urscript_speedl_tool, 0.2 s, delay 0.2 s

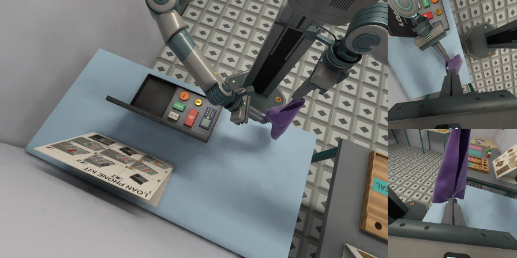R 308 737 285, 80 58 -16, -19 1 -98, 2. L 348 544 298, -1 100 -1, 54 2 84, 2. Base. Camera 903, 3 95 31, 100 -3 0

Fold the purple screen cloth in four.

speedl(in_tool([0.024, -0.055, -0.025, 0.04, -0.43, 0.04]), a=5) # right
rq_move(255) # right
speedl(in_tool([-0.032, 0.058, 0.027, 0.14, 0.05, 0.70]), a=5) # left
rq_move(255) # left
set_base([0.000, 0.000, 0.00])
